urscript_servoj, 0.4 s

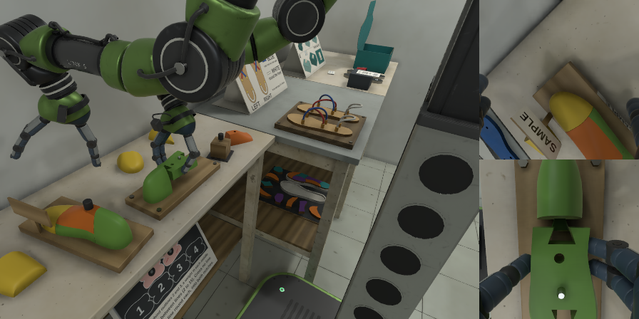R joints -38 26 48 29 -104 22, 413 140 889, -4 25 -97, 99 16 0, 48, tips 0 -32 144, 12 32 146, -12 34 146. L joints 13 16 77 14 -109 42, 558 335 954, 20 26 -95, -58 -75 -33, 126, tips 0 75 145, 12 -74 147, -12 -74 147. Torso joints 816. Base. Camera -56 574 1312, 45 -71 -54, -83 -56 5
servoj([-0.6573, 0.4518, 0.8401, 0.5110, -1.8203, 0.3891]) # right
rq_move(158) # right
set_thumb([0.000, -0.032, 0.144]) # right
set_index([0.012, 0.032, 0.146]) # right
set_middle([-0.012, 0.034, 0.146]) # right
servoj([0.2269, 0.2791, 1.3495, 0.2411, -1.9049, 0.7275]) # left
rq_move(0) # left
set_thumb([0.000, 0.075, 0.145]) # left
set_index([0.012, -0.074, 0.147]) # left
set_middle([-0.012, -0.074, 0.147]) # left
set_torso([0.816])
set_base([0.000, 0.000, 0.0000])

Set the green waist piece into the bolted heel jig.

servoj([-0.6834, 0.4613, 0.8278, 0.4909, -1.8008, 0.3854]) # right
rq_move(188) # right
set_thumb([0.000, -0.008, 0.137]) # right
set_index([0.012, 0.010, 0.141]) # right
set_middle([-0.012, 0.011, 0.140]) # right
set_base([0.000, 0.000, -0.0001])
